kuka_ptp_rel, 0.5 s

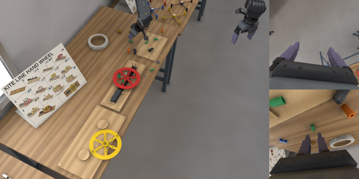R joints 20 57 -112 77 -32 -25 -98, -41 -499 860, -42 -26 -87, 53 -85 0, 25. L joints 16 -10 -31 84 0 -103 32, 463 -19 1117, 0 0 -100, 0 100 0, 94. Torso joints 742. Base. Camera 1260 -938 2097, -55 20 -81, 34 94 0

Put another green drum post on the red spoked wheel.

R: PTP_REL {A1 -2.94, A2 -7.57, A3 0.36, A4 -12.48, A5 1.89, A6 5.00, A7 -1.06}
